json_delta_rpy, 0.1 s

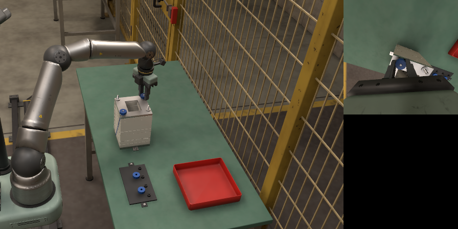R 537 293 203, 0 0 -100, 43 -90 0, 27. Base. Camera 104 -1162 1281, 29 74 -61, 95 -30 10

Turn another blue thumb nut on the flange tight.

{"arm": {"rotation": {"roll": -0.1, "pitch": -0.2, "yaw": 0.7}, "grip": 0.00}}
